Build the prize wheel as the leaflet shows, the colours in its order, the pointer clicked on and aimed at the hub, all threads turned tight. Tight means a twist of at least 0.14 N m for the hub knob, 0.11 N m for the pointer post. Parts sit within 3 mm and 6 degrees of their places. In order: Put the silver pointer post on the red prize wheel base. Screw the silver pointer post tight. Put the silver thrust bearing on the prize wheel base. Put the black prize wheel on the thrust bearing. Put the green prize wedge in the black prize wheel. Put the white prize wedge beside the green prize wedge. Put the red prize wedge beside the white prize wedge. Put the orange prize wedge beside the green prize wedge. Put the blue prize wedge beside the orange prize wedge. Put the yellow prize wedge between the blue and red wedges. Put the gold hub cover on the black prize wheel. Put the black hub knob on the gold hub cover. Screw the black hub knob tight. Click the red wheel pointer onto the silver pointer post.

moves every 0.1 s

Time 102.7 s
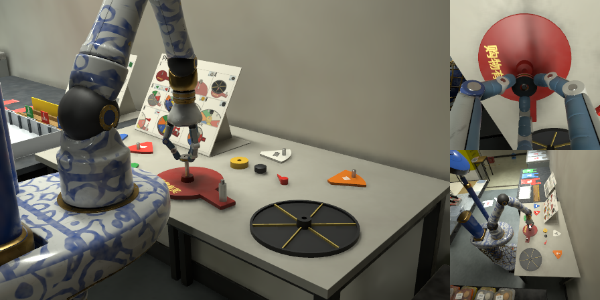C520 R472620568499600499600501507031t500476646i520511647m479511646e462494519

R500505500
R500505500
R500505499
R500506500
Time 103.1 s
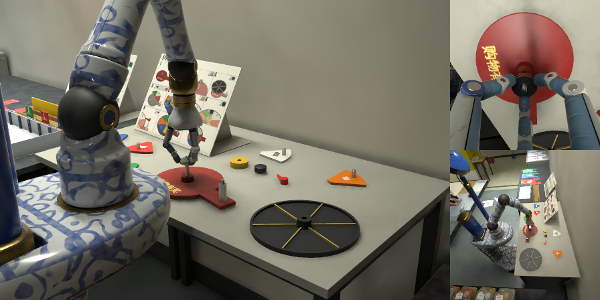C520 R472622568499600499600501507031t500476646i520511647m479511646e462495520

R500506500
R500505500
R500505500
R500505500
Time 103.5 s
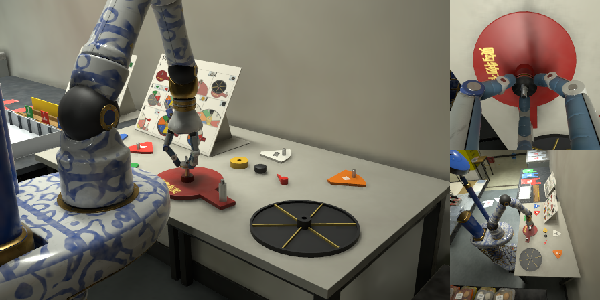C520 R472625568499600499600501507031t500476646i520511647m479511646e463496522

R500505500
R500505500
R500505500
R500505500
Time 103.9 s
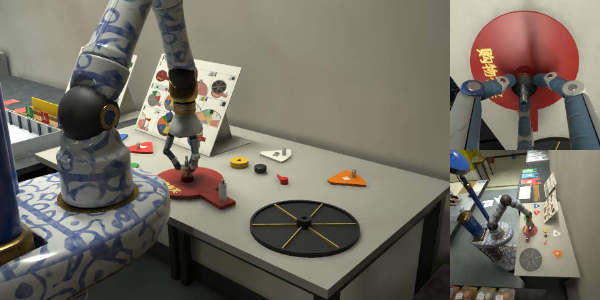C520 R472627569499600499600501507031t500476646i520511647m479511646e464498524

R500506499
R500506500
R500505500
R500505500
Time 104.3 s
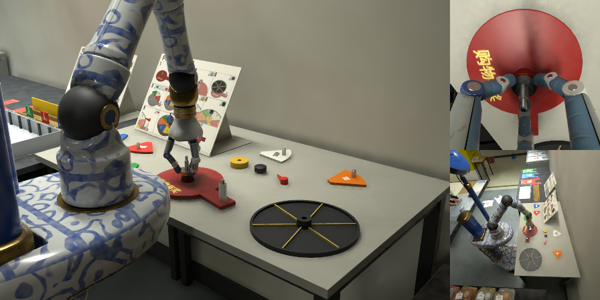C520 R472630568499600499600501507031t500476646i520511647m479511646e464499525

R500505500
R500505500
R500505500
hold
